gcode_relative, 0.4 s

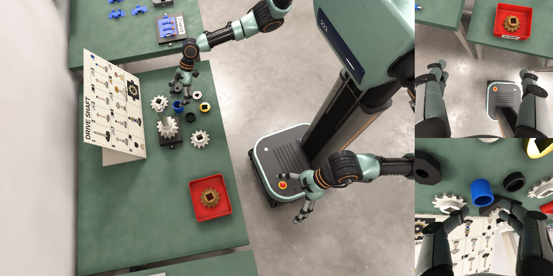R 562 -295 69, 48 37 -79, -44 88 14, 53, tips 0 -35 145, 12 35 146, -12 35 147. L 330 279 203, 50 0 -87, 0 -100 0, 126, tips 0 75 145, 12 -74 147, -12 -74 147. Base. Camera 578 391 1155, -7 -39 -92, -94 32 -7

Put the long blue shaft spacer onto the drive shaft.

T1 G91 G1 X8.3 Y6.0 Z-20.5 A0.0 B0.0 C0.0 S37.3
T1 M100 (thumb) 0.0 6.9 0.1
T1 M100 (index) 0.0 -6.4 0.1
T1 M100 (middle) 0.0 -6.5 0.1
